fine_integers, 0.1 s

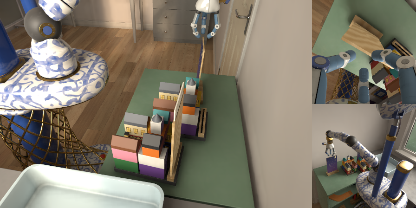R 610 179 293, -1 0 -100, -1 -100 0, 31, tips 0 -24 146, 20 12 146, -21 11 147. Base. Camera 487 -688 649, -7 76 -65, 100 8 -1
60972,17919,29332,-31393,140,86,3128,0,-2400,14649,2029,1158,14638,-2056,1149,14654,0,0,0

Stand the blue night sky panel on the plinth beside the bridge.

61220,18957,28102,-31367,1098,-50,3180,0,-2332,14643,2064,1169,14650,-2091,1161,14665,-2,-2,0
